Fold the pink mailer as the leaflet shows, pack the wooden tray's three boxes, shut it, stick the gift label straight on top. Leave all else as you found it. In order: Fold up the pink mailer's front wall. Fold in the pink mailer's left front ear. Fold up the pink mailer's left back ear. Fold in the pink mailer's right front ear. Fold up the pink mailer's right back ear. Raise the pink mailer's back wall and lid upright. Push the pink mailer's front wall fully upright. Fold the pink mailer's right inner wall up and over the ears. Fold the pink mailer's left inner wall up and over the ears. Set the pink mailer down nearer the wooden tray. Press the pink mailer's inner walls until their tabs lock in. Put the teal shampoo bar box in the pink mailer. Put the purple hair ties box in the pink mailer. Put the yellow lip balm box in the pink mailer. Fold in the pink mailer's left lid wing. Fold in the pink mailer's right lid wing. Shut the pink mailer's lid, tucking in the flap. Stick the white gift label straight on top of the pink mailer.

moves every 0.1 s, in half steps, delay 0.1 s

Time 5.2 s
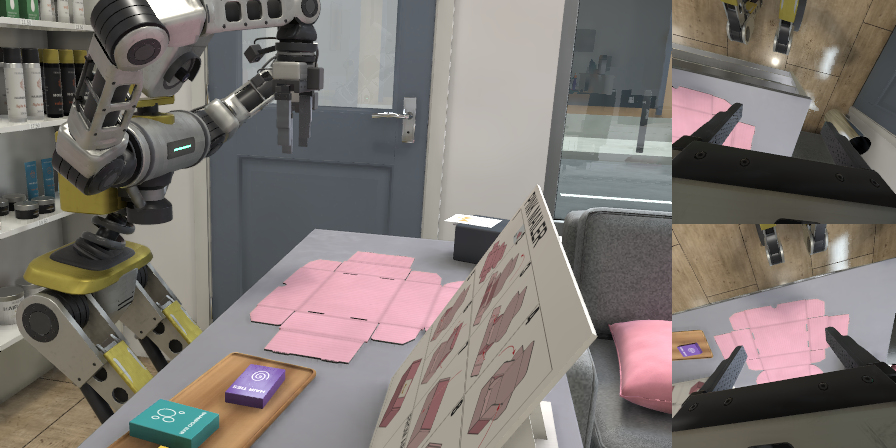C514 R487531524500600500523500597110e433489478 L483545597500600500523500597110e474504667

hold
R500496500 L500496500
R500484500e500484500 L500484500e500484500
R500468500e500466500 L500468500e500466500
R500456500e500456500 L500456500e500456500
R500448500e500456503 L500448500e498454499
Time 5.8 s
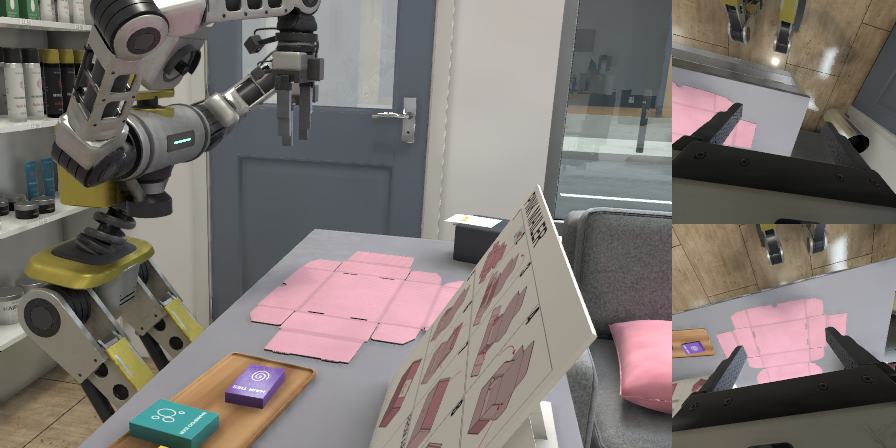C514 R487526524500600500523500597110e433485478 L483540597500600500523500597110e474500667

R500448500e500458503 L500448500e500456497
R500456500e500460500 L500456500e500460500
R500464500e500460500 L500464500e500462500
R500464500e500460500 L500464500e500462500
R500462500e500460500 L500462500e500460500
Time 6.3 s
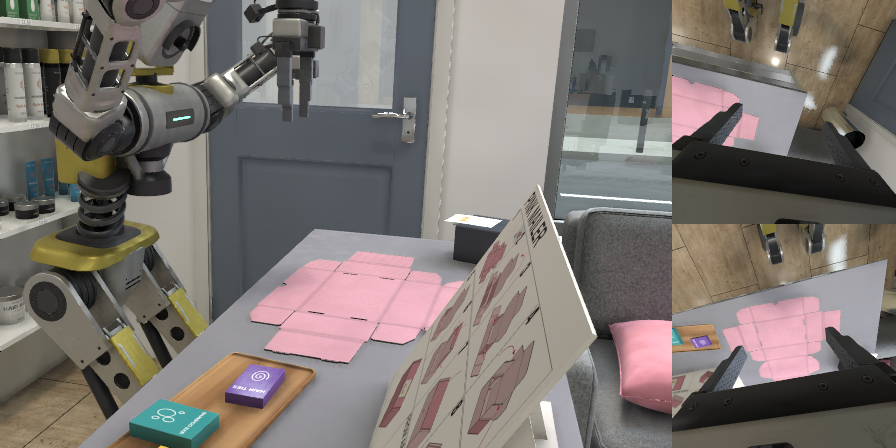C514 R487514524500600500523500597110e433474478 L483527597500600500523500597110e474488667

R500460500e500460500 L500460500e500460500
R500464500e501462498 L500464500e502462501
R500474500e501464496 L500474500e502466501
Re500480497
hold
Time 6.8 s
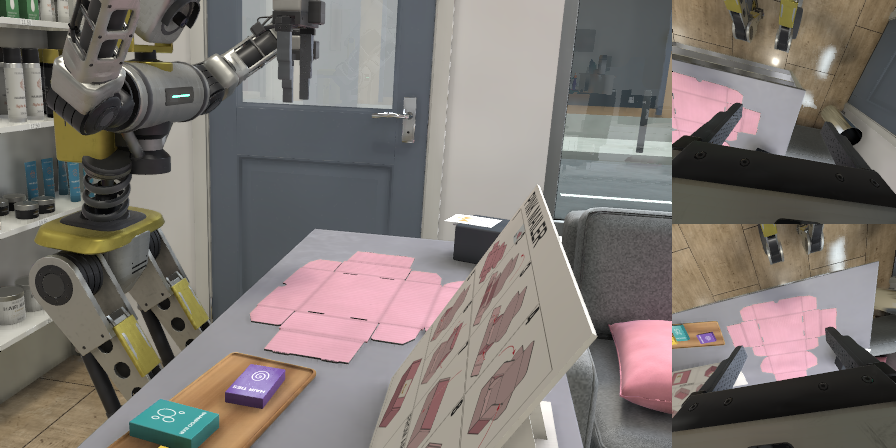C514 R487505524500600500523500597110e433463478 L483518597500600500523500597110e474478667

R500500500
hold
hold
R493532487503530492482 L515498474499528476484
R487566472510558485463 L532498446498558450469
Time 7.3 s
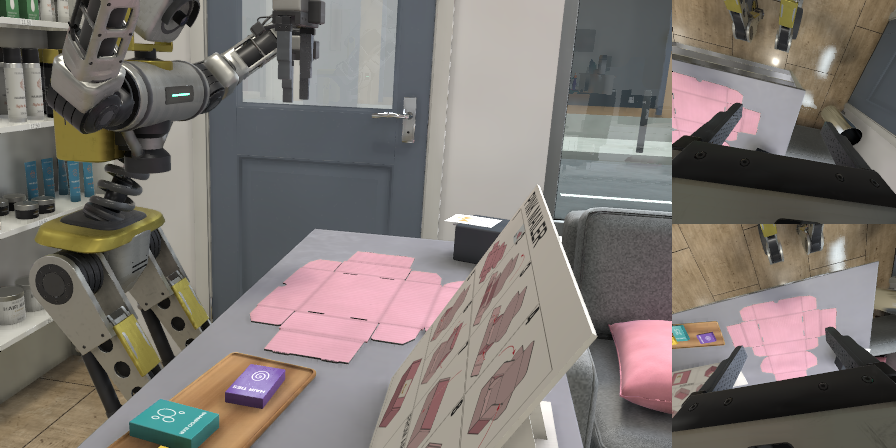C514 R487506524501600500525499597110e433463478 L483519597502600500525500597110e474477667

R483580464512570481500e446520445 L535498433499568440500
R483580466511570483482 L536498434497568439485
R482578471511570483500e460534451 L538498438496568441500e506498492
R484578469511570483482e469548445 L537498437496570441484e507508501
R483580466511570483500e477558449 L536498434497570442500e509520507
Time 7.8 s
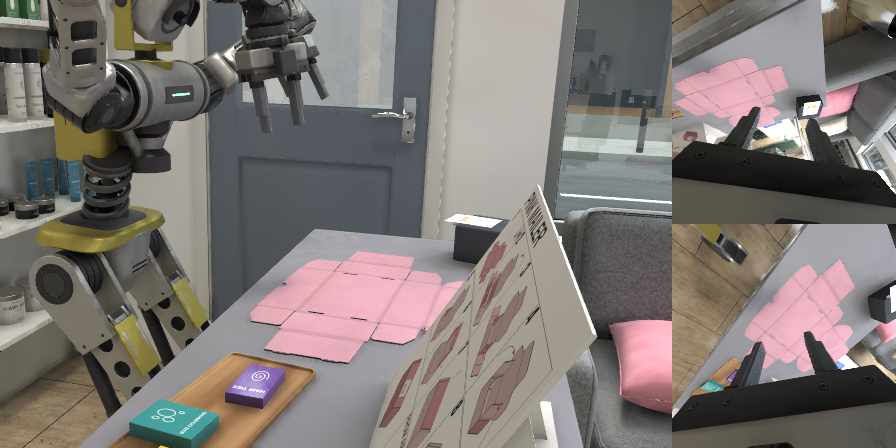C514 R482527515519598504577482561040e421469464 L493518579549585480572473565050e477475661

R484578469511570483482e478554457 L537498437496568441485e512532514
R484578469511570483500e483552464 L534498440496568441500
R482578468509572482481e489554469 L530498442496568441484
R483578466509572482500e497558472 L529502447496568441500
R486572469511566483500e502554478 L526502451496568441483
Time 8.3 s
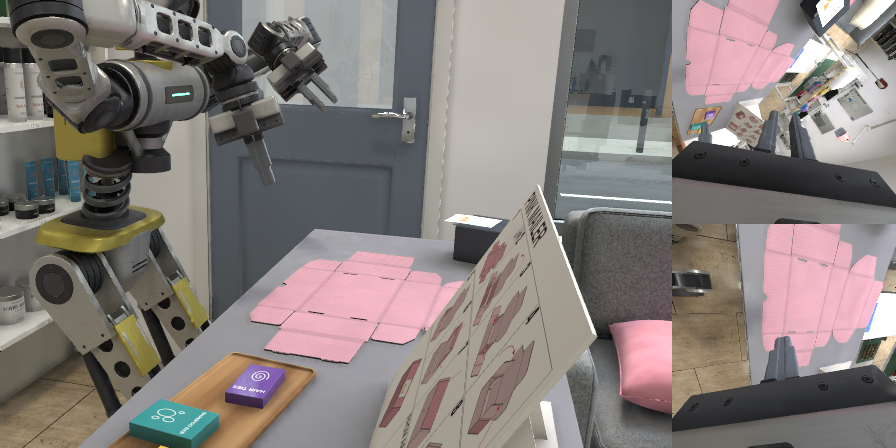C514 R478549506535593495594465500000e416484453 L502518562562550440571432516017e480484665

R492544481506540489500e503534487 L521504458496568441500
R498514493501516496500e502510497 L515506461497568442500
R500500500e502498501 L510506467502562436500
L507508472506556431500
L500510477507554429500
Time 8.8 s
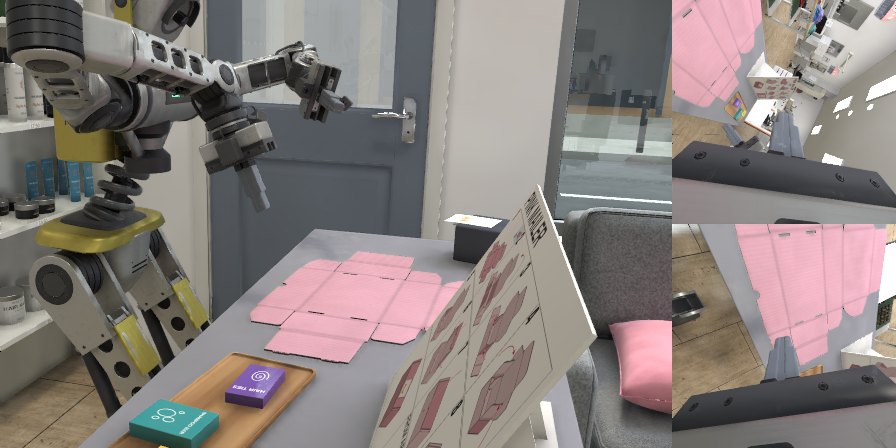C514 R476557503540591489588459475000e416491450 L506519551534522408521403485000e481499673

L492510481508554428500
L486512486511552427500
L482512491510548432500
L488506496505530458500
hold
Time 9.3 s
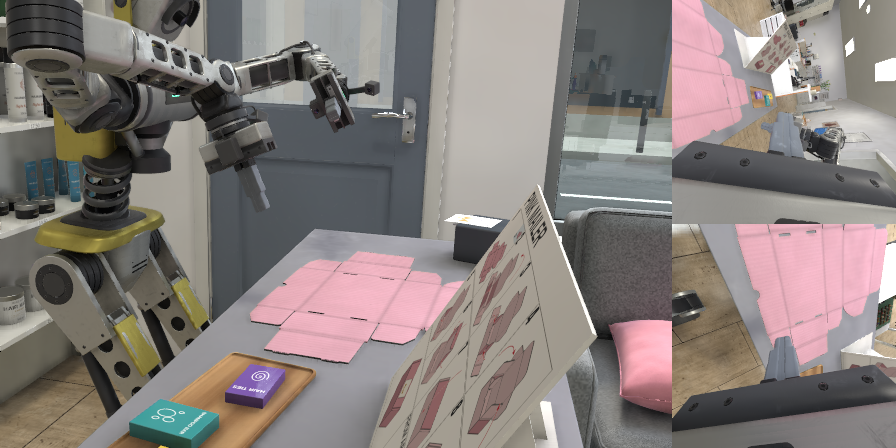C514 R476557503539591489588459475000e416491450 L503522547500519402451415483000e484499670

L499500502500502500500
hold
hold
L491506498504520470500
L483514499508544438500
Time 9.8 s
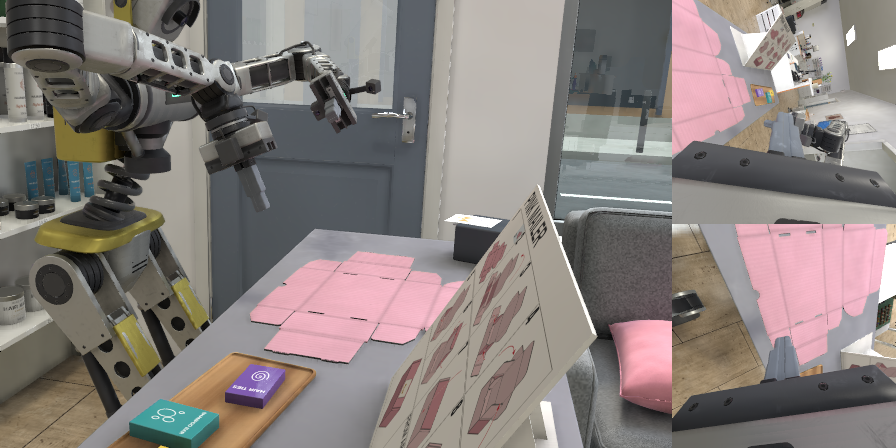C514 R476557503539591489588459475000e416491450 L502522547497519402446417485000e484499669

L482520501510552426500
L485522503510552429500
L486526504512554430500
L491530505513556431500
L495532506518560435500e519472446
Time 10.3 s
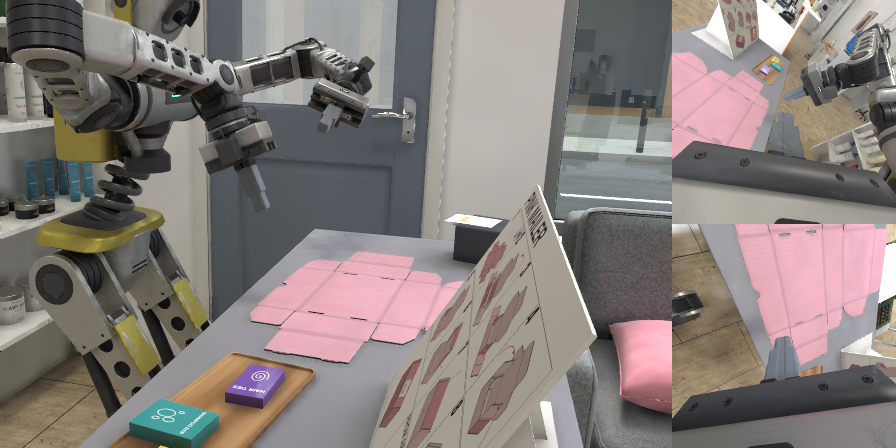C514 R476557503539591489588459475000e416491450 L498528548470540414407469518000e488497663

L499532507521562440500e518466438
L501534508523564442500e515468436
L504538511524564440500e511468435
L507540513524564440500e505468438
L509544515524564440500e502468443
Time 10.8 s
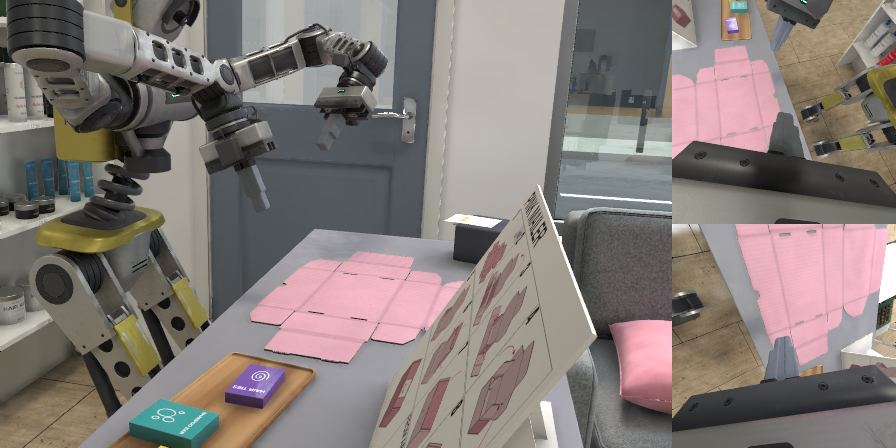C514 R476557503539591489588459475000e416491450 L498538550461576448429511569000e492489647

L512546514523562442500e496468446
L512544514523562442500
L513544516524564440500
L514544514524564440500
L513546516524562440500
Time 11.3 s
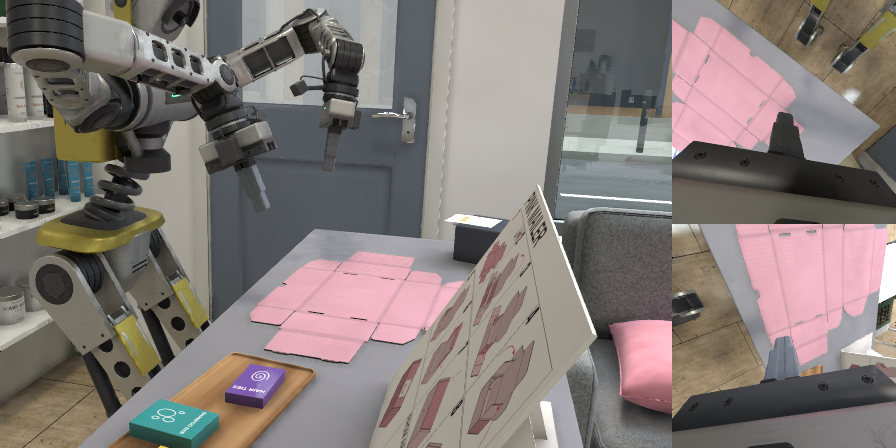C514 R476557503539591489588459475000e416491450 L502550554492598484491515598000e491481633

L512542514520558445500e482466465
L507524508513536467500
L502506501504512488500
hold
L500500500500500500500
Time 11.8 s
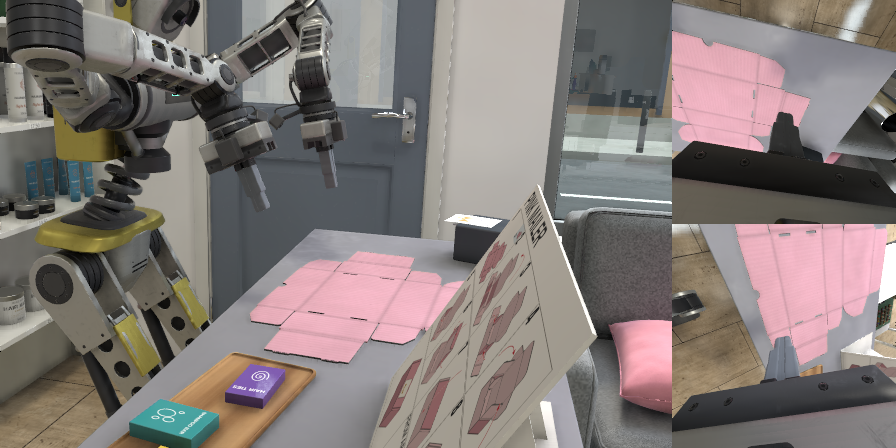C514 R476557503539591489588459475000e416491450 L503557556520598494527500596000e488475625

R504502495 L506504499
R525518474e499534489 L536526493
R548536452e498544486 L568550485
R561546439e499540489 L582562480
R561544439500500500500e503536492 L582562480
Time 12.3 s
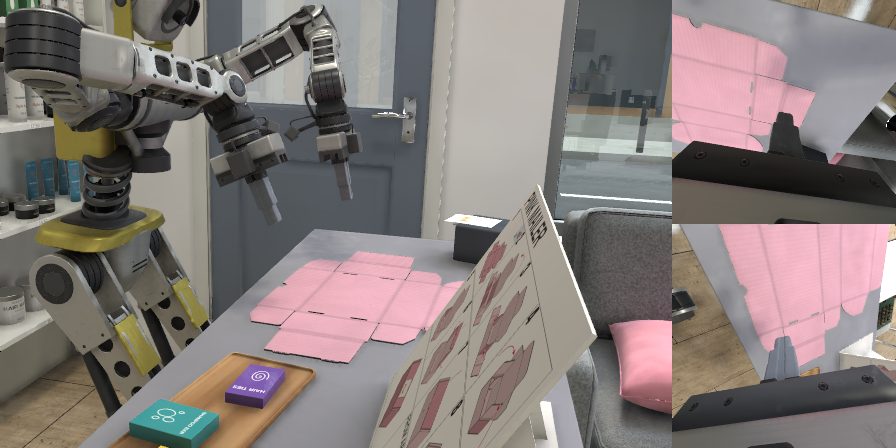C514 R483562496539591489588459475000e416496448 L513565554520598495527500596000e490480623

R560542440 L583562482
R561542439 L583562482500502500500
R561544439 L583562482
R560544440 L582560480
R559542442 L582558480
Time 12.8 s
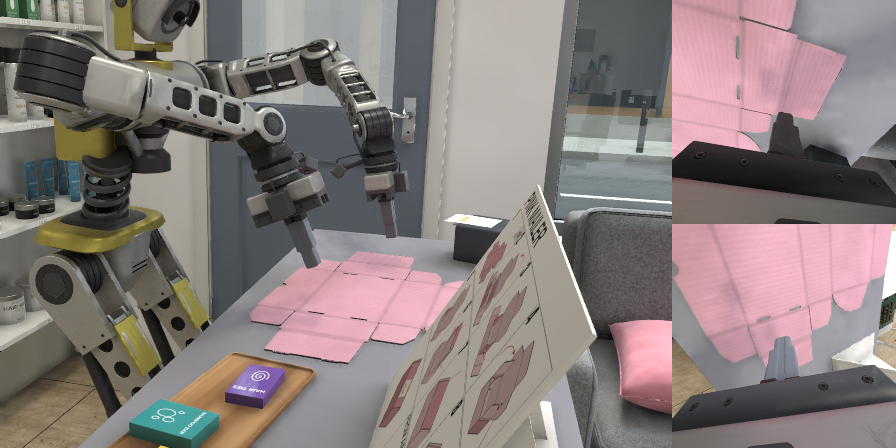C514 R500574479539591489588460475000e419503447 L536581549519598495528500596000e496498614

R557540443500502500500 L576558481
R559540442 L546550487
R560542440e542512515 L513538493
R560542440e546514519 L497522495
R556542445 L491512495
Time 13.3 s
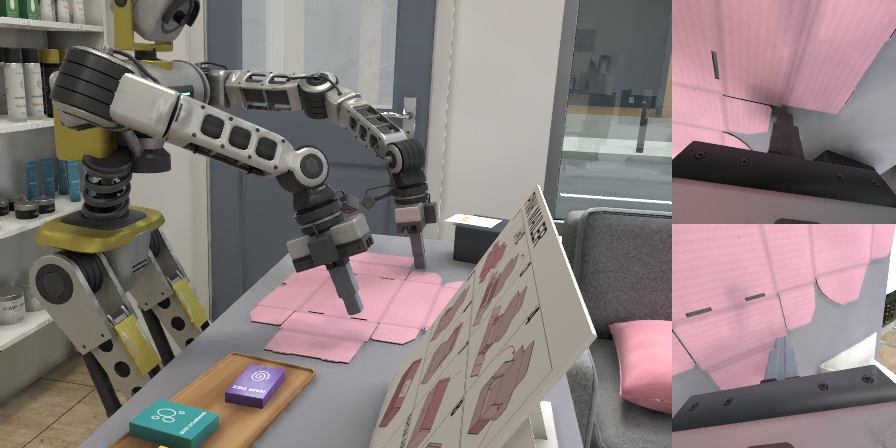C514 R516586463538592489588460474000e429507450 L548594546520598495528500596000e496516603

R536540467 L479506504
R512534491 L464508513499498502500
R498522506 L456508527
R494510511 L454508535500496503500
R488508521 L462508536
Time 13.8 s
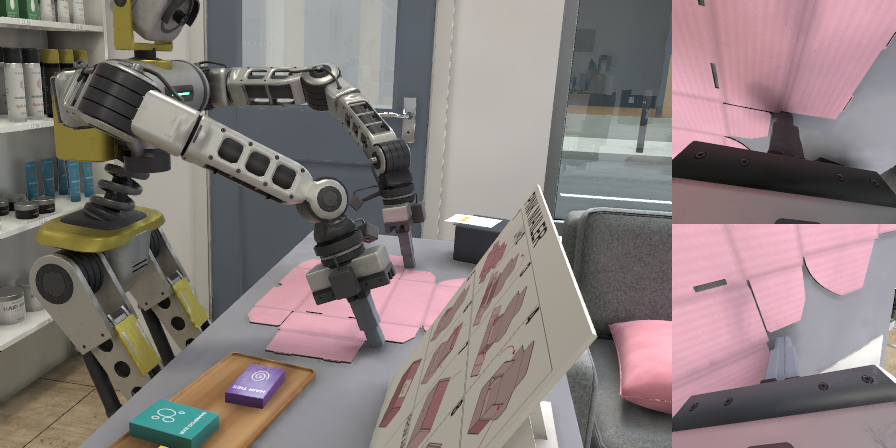C514 R522594457539591488587459474000e437512454 L542594549521597493527501596000e497512608

R478508534502498501500 L467506532503496502500
R472508542502496501500e482510491 L480486525e505488527
R471508541502494501500e480510490 L495466516
R473508537e489504494 L505466507
R477506533502496504500e491502495 L502486501
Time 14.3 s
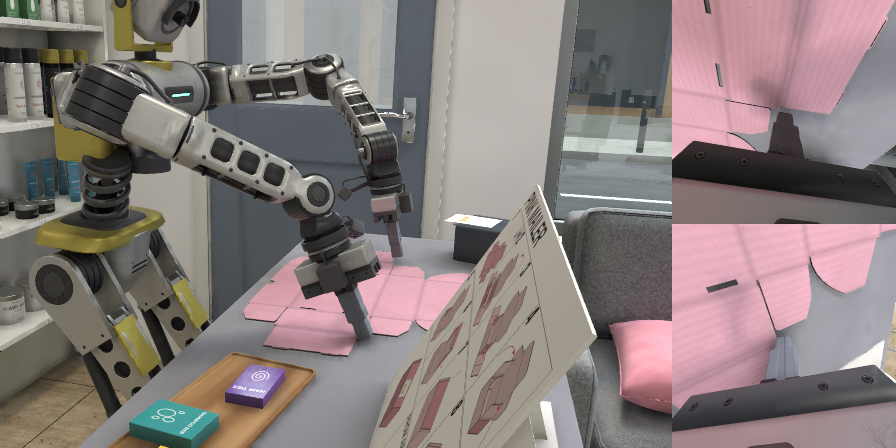C514 R517594464541591488588457477000e433513452 L538590555521598495525500597000e498506616

R487488520e492494497
R497466508
R502466497
R500486497
hold
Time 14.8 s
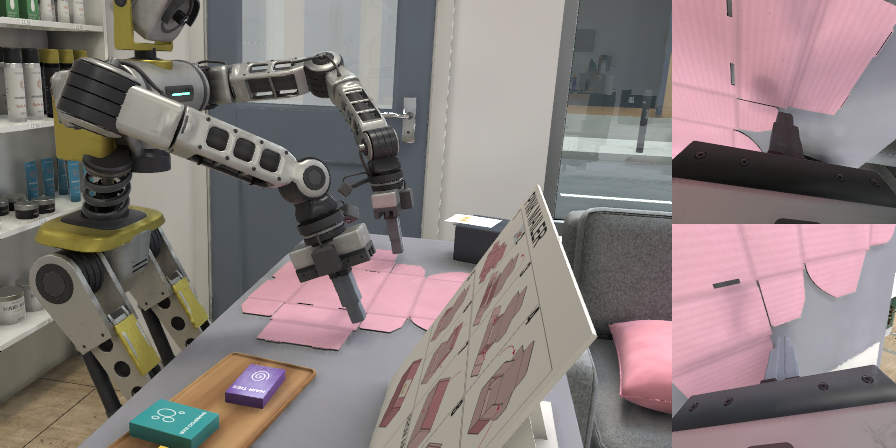C514 R515589467539591490589459478000e431511451 L537589555521598495525500597000e498505617

hold
R506500528515496504514 L460500486501498506510
R512498556529494508528 L419502474501498508508
R514498567534494509500 L404502470501498508500
R514498567534494509514 L404504470503498510504
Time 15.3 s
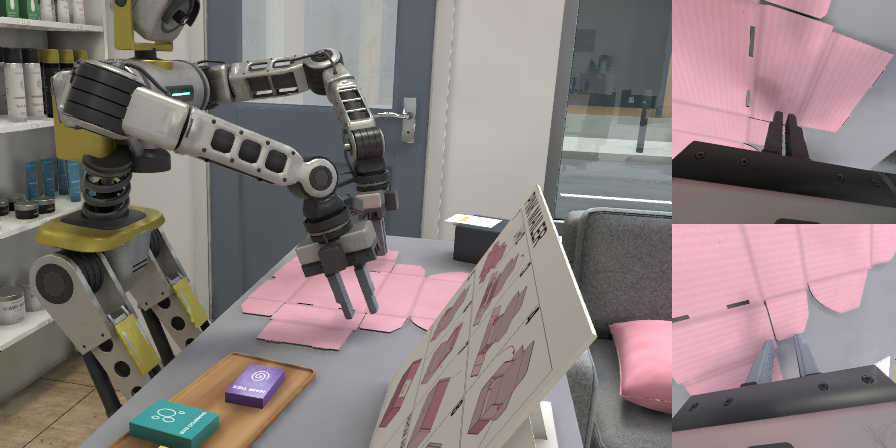C514 R517588474536593504591466475028e433511451 L526589551517599496524500597006e498503615

R514500567534494509500 L404504470503498510500
R515500565534494509514 L404504470503498510503
R515498565534494509500 L404504470503498510500e488488463
R512498565535494510514 L404504470503500510504
R512498565535494510500 L404504470501500508500
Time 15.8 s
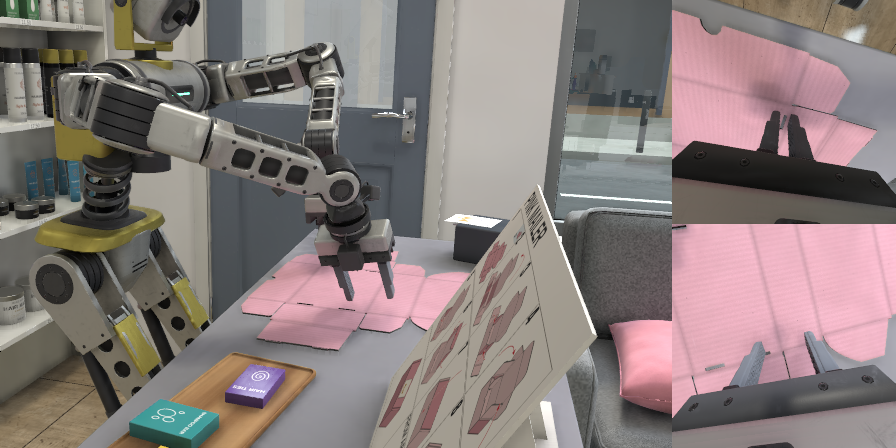C514 R521588492527590535594483472069e439517455 L500590543508600498522500598017e496500608

R515498565534494509514 L405504469501498508503
R513500564534494509500 L405504469503498510500
R513504558532494508500 L410504472503498510500
R509518540521496506500 L444502484
R504532521509498502500e513518516 L482500494
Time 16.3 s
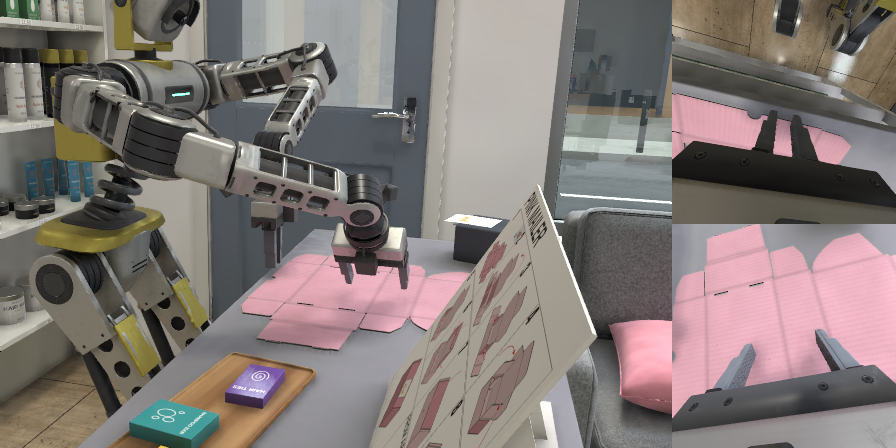C514 R525589509517576562597499474084e446526461 L475591535501600500520500598020e492501597

R501540508
R502540504
R502536501
hold
hold
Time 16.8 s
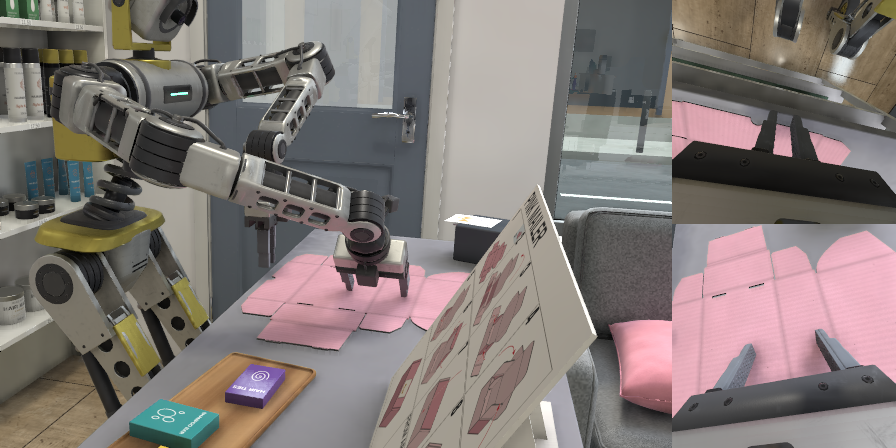C514 R525593510517574565597500475084e449529464 L474591535501600500520500598020e491501595

L503502500
L503504500
L504516498
L505526497
L508520496
L511508496
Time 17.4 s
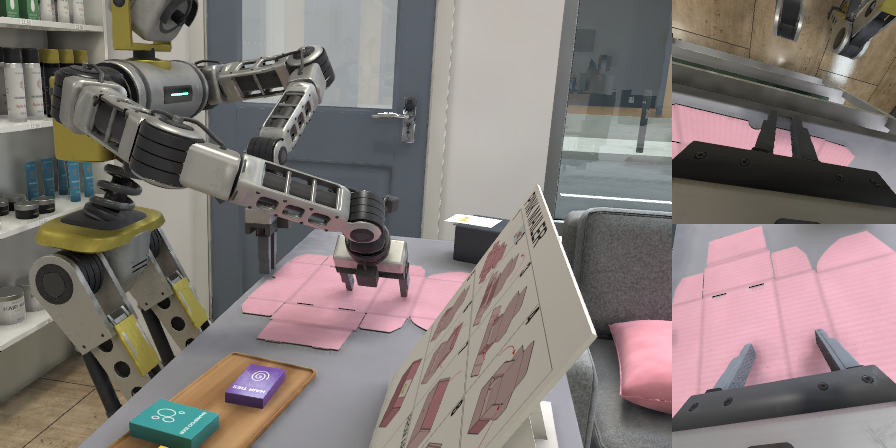C514 R525593510517574565597500475084e449529464 L474595535501600500520500598020e491503595

L511502496
L511500496499500502500
L510500497489500504500
L506498499479500507500
L506496499474500507500e517494544
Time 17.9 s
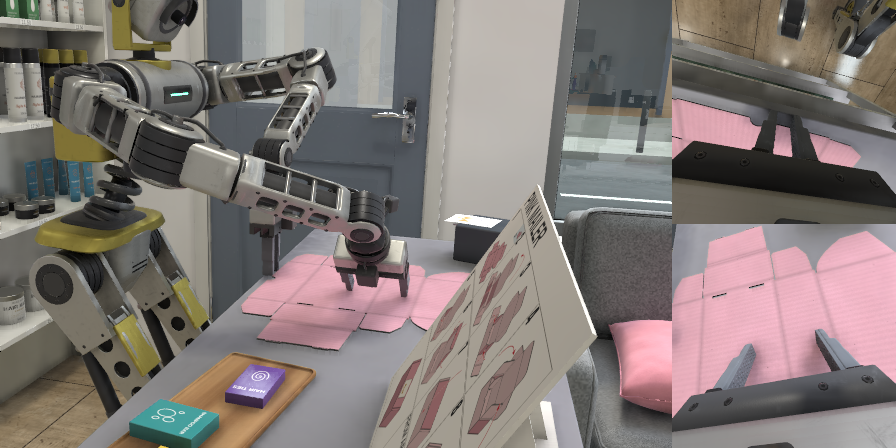C514 R525593510517574565597500475084e449529464 L476595534499600494520506598020e492504596

L507496498474500507500
L505498497474500507500
L505498497477502507500
L506496499486512502500
L508494499494520495500
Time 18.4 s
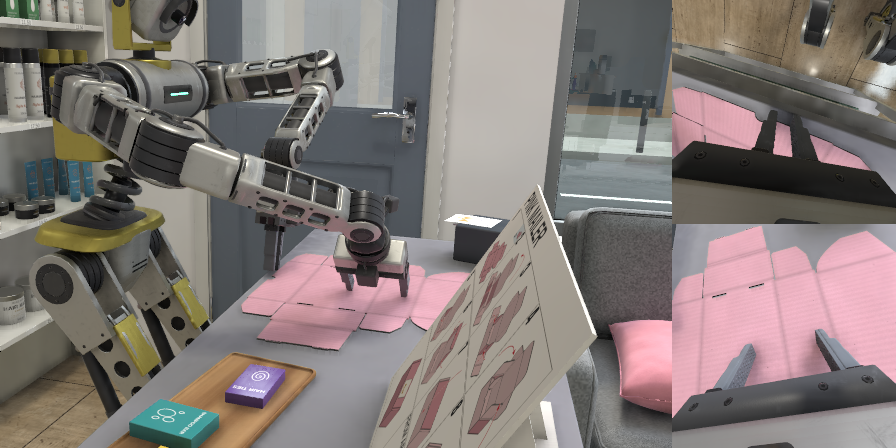C514 R525593510517574565597500475084e449529464 L476593534492596472521529593020e497504609

L510490497498514496500
L514482496
L523470493
L531462494
L535462492
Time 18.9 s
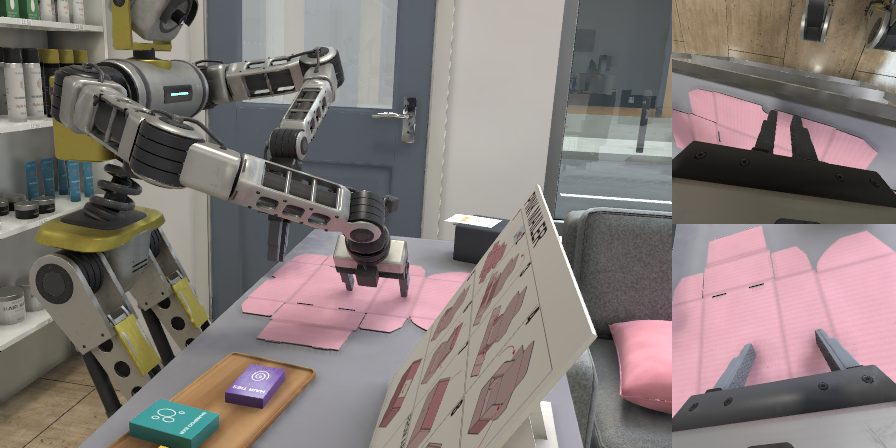C514 R525593510517574565597500475084e449529464 L479587533493595471529530591020e497503612

L541468489
L550476486502498501500
L557484486500494503500
L564492484500494503500
L566500484500494503500
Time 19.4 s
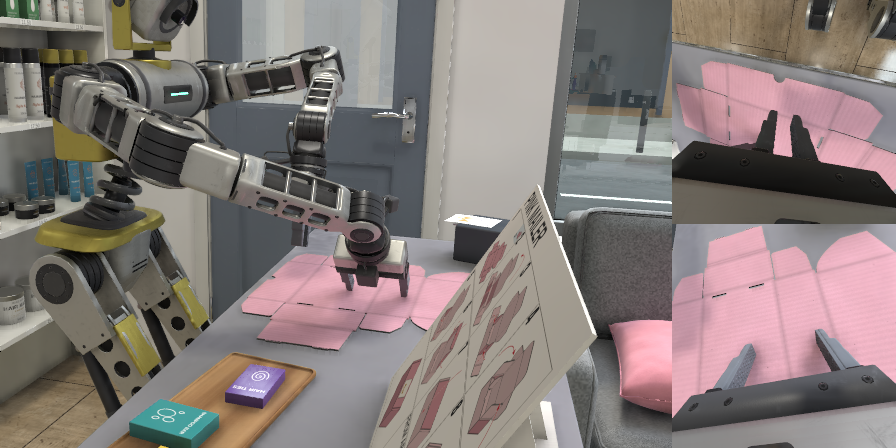C514 R525593510517574565597500475084e449529464 L491580531492595471526530592020e497502614

L561510484
L547516492499498502490
L503508512489500501500e505500529
L459496539479500504497e507482572
L441500555477500507500
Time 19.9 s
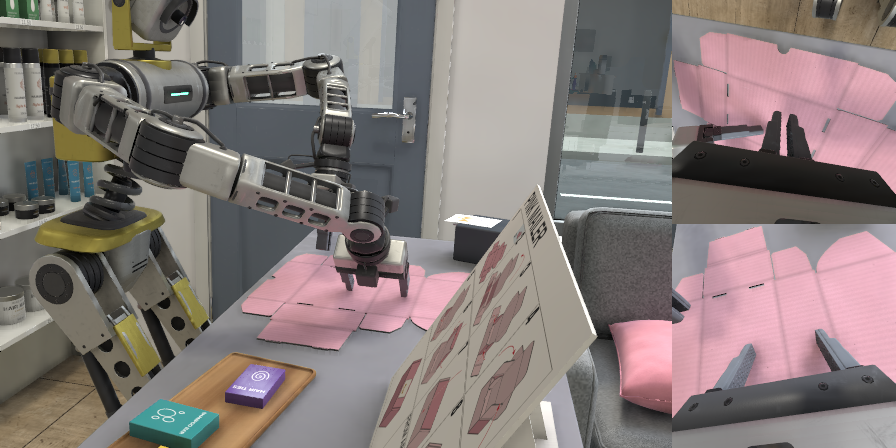C514 R525593510517574565597500475084e448529464 L499581530491594466524535590003e498506615

L445512561478500505495
L461524566478500503500
L481528569474502497500
L500530568473504492500
L514532567473502489500
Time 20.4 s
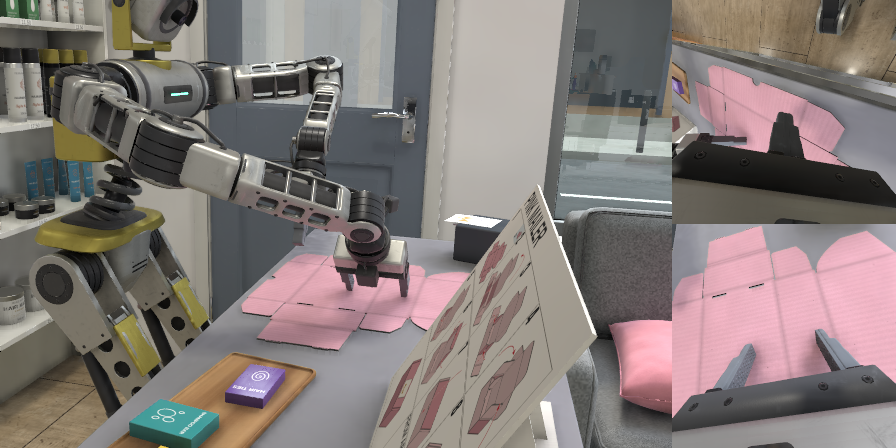C514 R525593510517574565597500475084e449529464 L488585548491583445525555579000e498507640

L530530562476502489500e472526585
L538524552482502491500e472520567
L528514529491500495500e482518539
L513508510498500499500
hold
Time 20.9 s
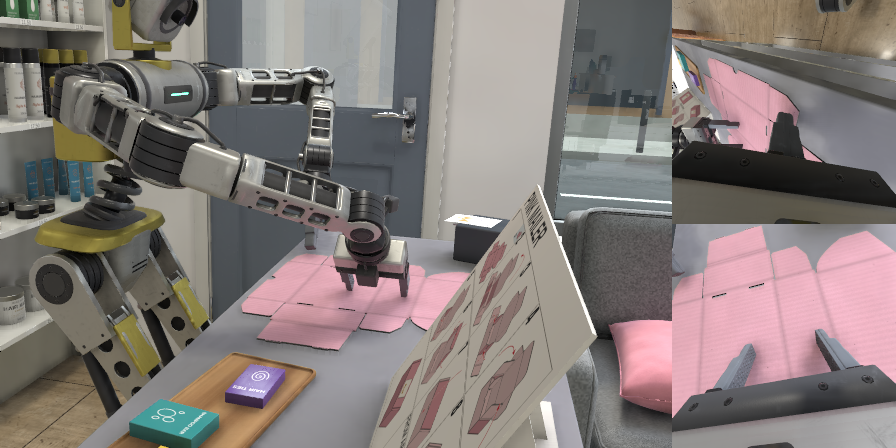C514 R525593510517574565597500475084e449529464 L493590561497573432531566569000e491514661

hold
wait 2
L505504497
L507506498
hold
hold
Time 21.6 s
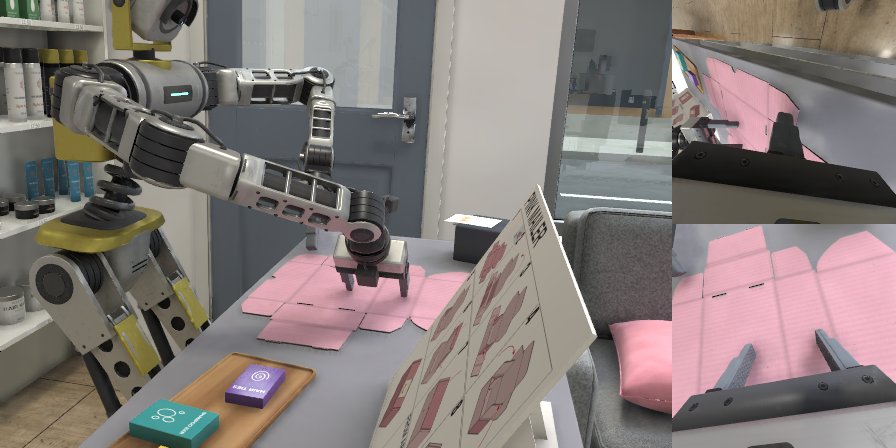C514 R525593510517574565597500475084e449529464 L494590561497573432531565569000e491514661

hold
L487504477516498502510
L474504459532496502509
L470502451538494500500
L472502452538492500504
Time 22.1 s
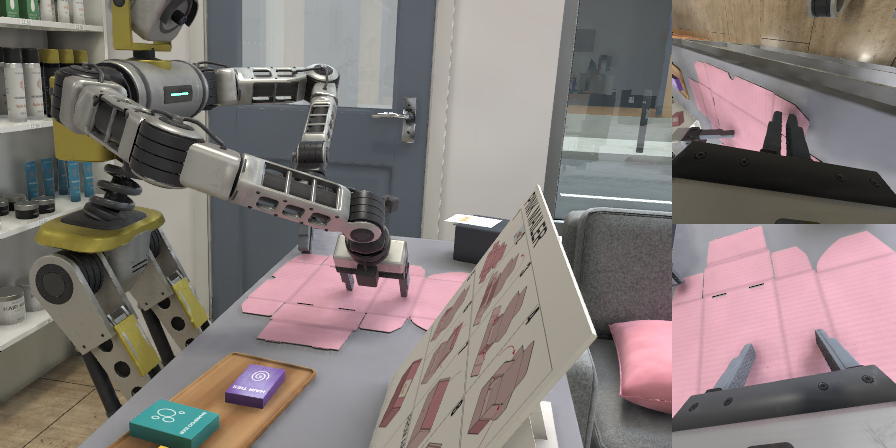C514 R525593510517574565597500475084e449529464 L490591556497583444529554579008e495512653

L470502451538492500500
L469502452537494501507
L469504452537494501500
L469504452537494501511
L469504452538494500500
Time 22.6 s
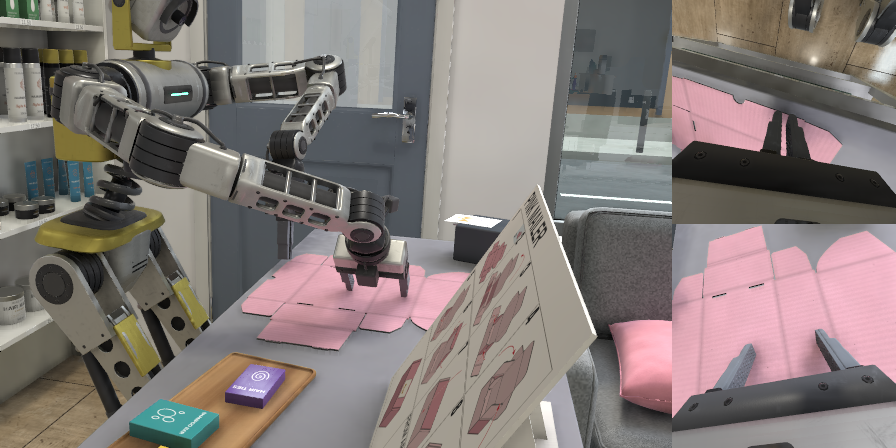C514 R525593510517574565597500475084e449529464 L481591543500597477524523594016e499507621

L472504455537494501500
L482516468524496501500
L492528484512500501500
L501524493504500501500
hold
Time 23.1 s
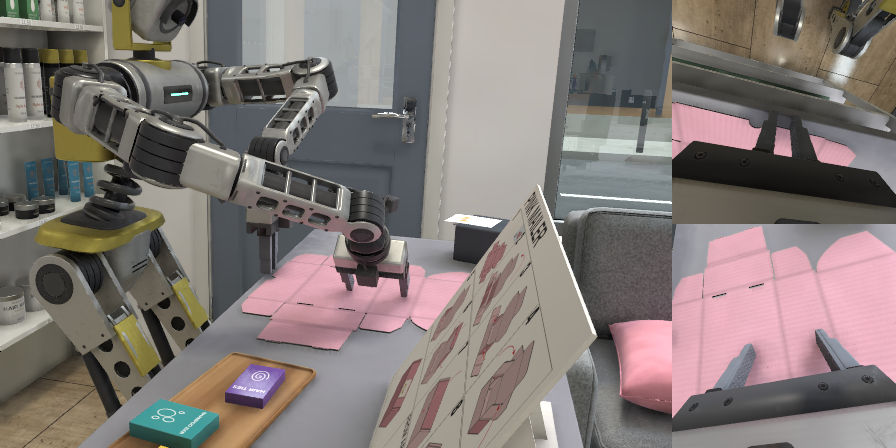C514 R525593510517574565597500475084e449529464 L475595535500600500521500598019e493508598

hold
L508504499
L511502499
L515502497
L514504496
hold
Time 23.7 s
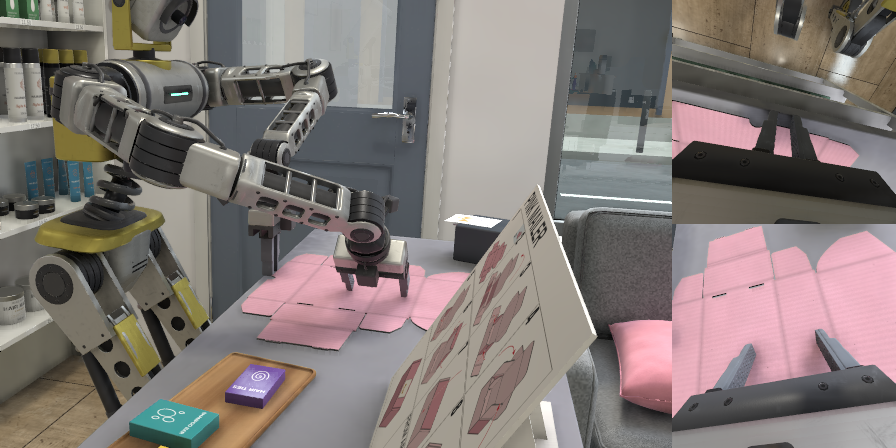C514 R525593510517574565597500475084e449529464 L476595534500600500520500598019e493509597

hold
L511500496489500501500e506492518
L512498497478500505500
L512498497472498506500
L514498498472498506500
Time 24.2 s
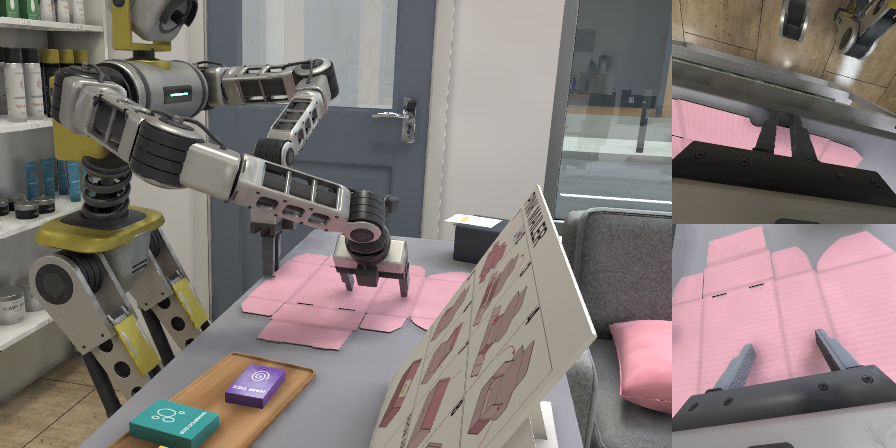C514 R525593510517574565597500475084e449529464 L476594534497600493521508597019e495509601

L514498498473498505500
L514498498476500504500
L516498500483510499500
L517496498492518494500
L517490498498514493500
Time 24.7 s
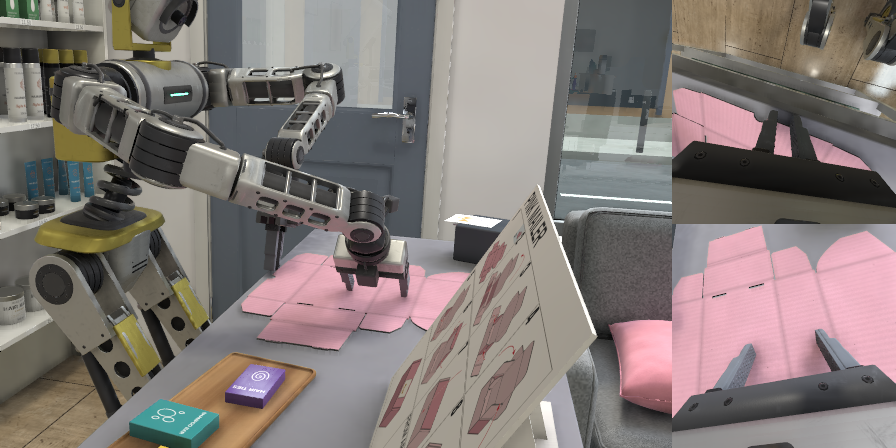C514 R525593510517574565597500475084e449529464 L476593534492596472523530593019e498511613

L521482496
L531470494
L541460489
L552460485
L562466483
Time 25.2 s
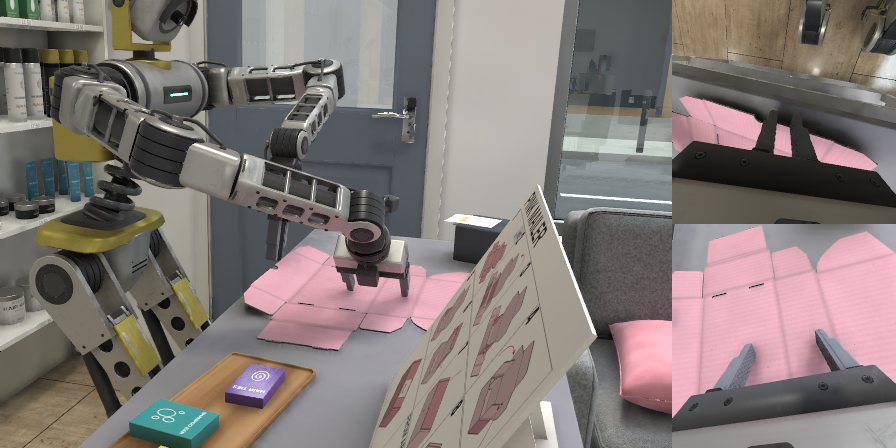C514 R525592510517574565597500475084e449529464 L478587534490596472529529591019e498509615

L574476480497496495500
L584490477498494496500
L584504480500494497500
L575506483498494499500
L566512484
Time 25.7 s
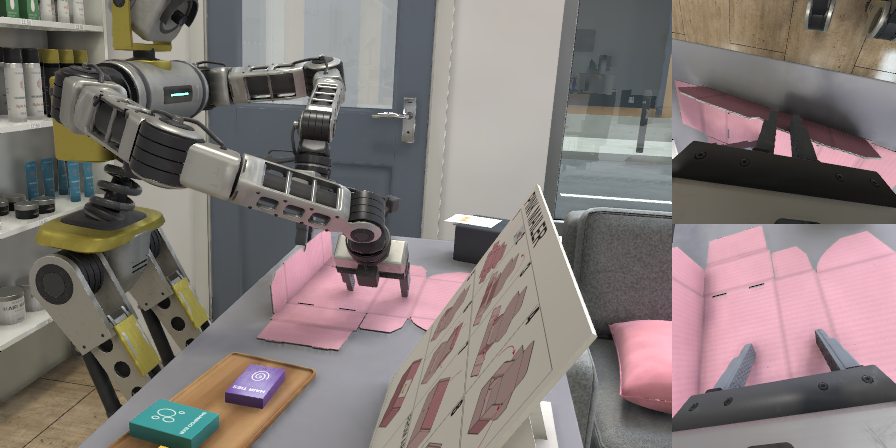C514 R525593510517574565597500475084e449529464 L493580530492596472526529592019e498508615

L551516490497498500491
L506508512489500501500e505502532
L463496540479500504493e508488577
L443502559477500507500
L445514564478500505495
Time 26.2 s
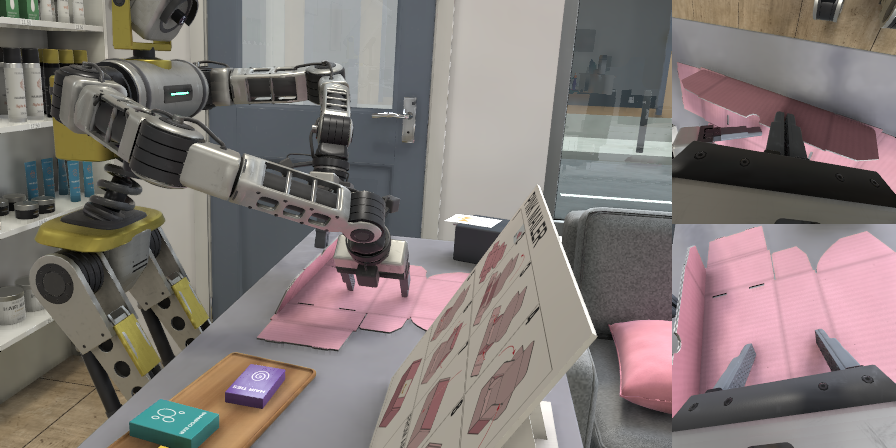C514 R525593510517574565597500475084e449529464 L498581532491593464524537590003e499510621

L459524565476500501500
L478528567474502497500
L498530570473504492500
L512530568473504489500
L527528562476502489500e465522587
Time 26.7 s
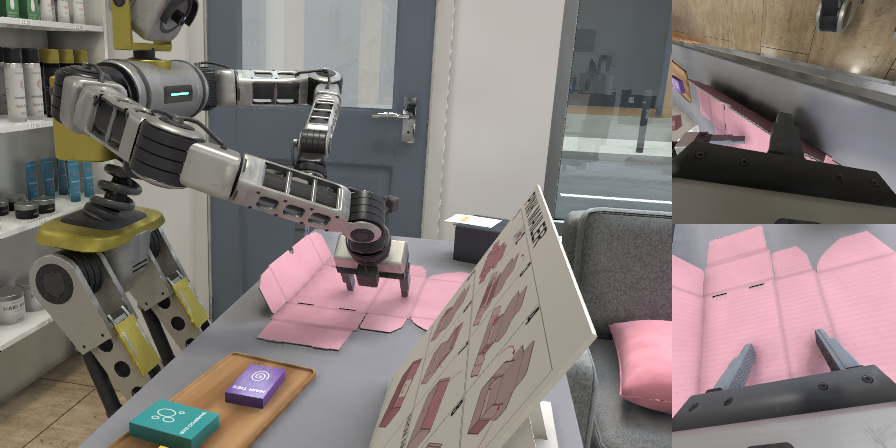C514 R525593510517574565597500475084e449529464 L489586550492582443526557578000e496515649

L536524551480500490500
L528514529489500494500
L513508510
hold
hold
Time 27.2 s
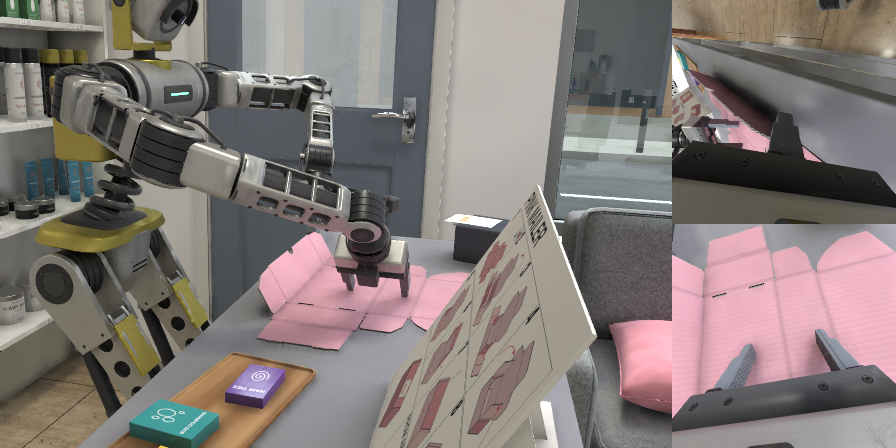C514 R525593510517574565597500475084e449529464 L494590562497573432531566569000e490519664

L532496495509500507500
L558488487516500515500
L561478474520500520500
L548474464520500520500
L535472449513500513500
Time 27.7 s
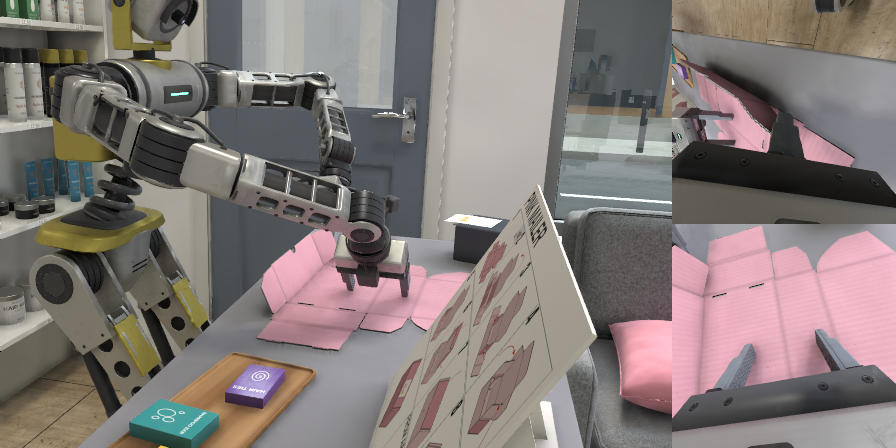C514 R525593510517574565597500475084e449529464 L503588559490579439525561575000e493517657

L524476437506500505500
L505484432
L484492434
L467506441
L457520451e506490457
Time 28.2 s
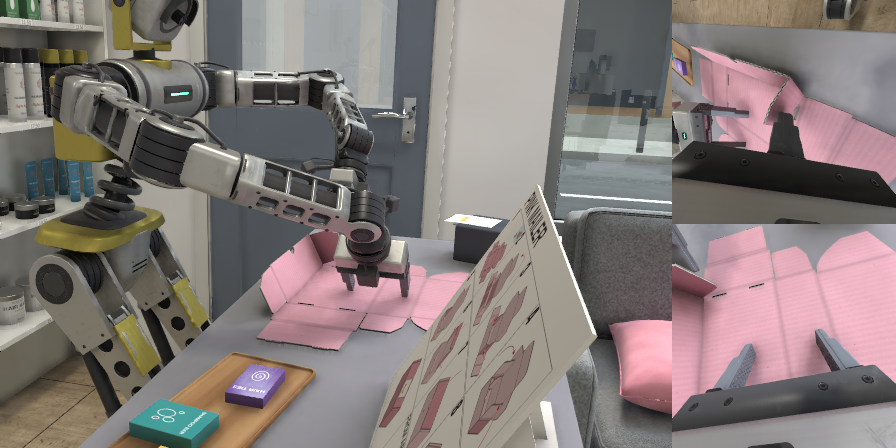C514 R525593510517574565597500475084e449529464 L506582543485582445522557579000e498515640

L456528465
L465526480500498503500
L499506494505486504500
L535484504511474506500
L559482506515464510500
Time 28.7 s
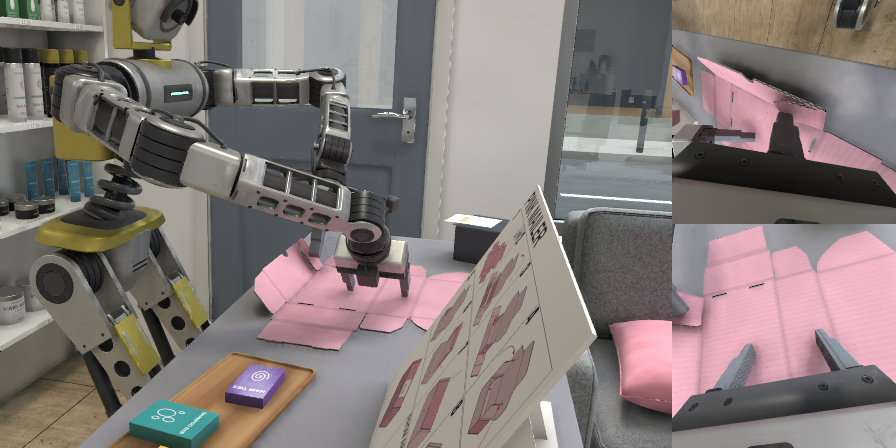C514 R525593510517574565597500475084e449529464 L497586535487583445518556581000e499512632

L568492500517456511500
L574502497520452510500
L575506498521448512510
L572510506521448512506e495482458
L567512515520448510500
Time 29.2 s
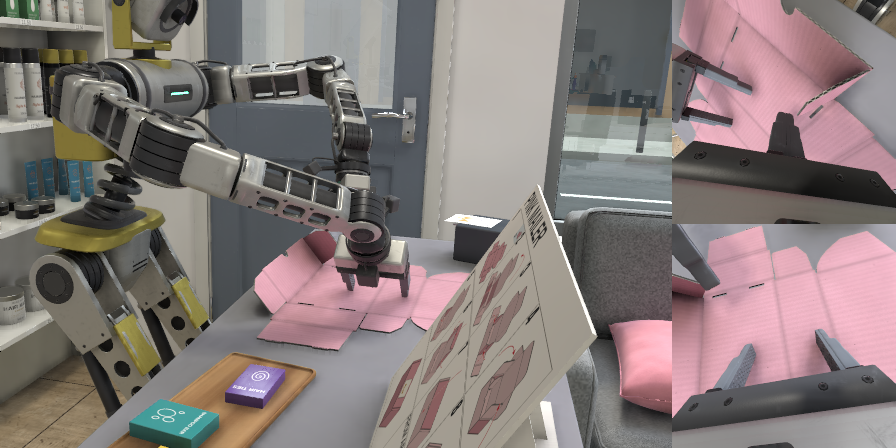C514 R525593510517574565597500475084e449529464 L514583536499590457478542588010e499507624

L560514527520448510506
L556516536521448512509
L553518539521448512500
L553520539521450512505
L553520539521450512500
